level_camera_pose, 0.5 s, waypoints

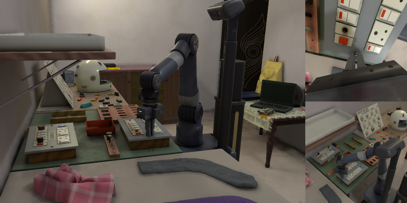R -6 416 1101, 0 100 0, 67 0 75, 8. Base. Camera 462, 0 25 97, 100 -1 0
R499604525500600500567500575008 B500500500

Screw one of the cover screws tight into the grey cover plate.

R499604525500600500594500466000
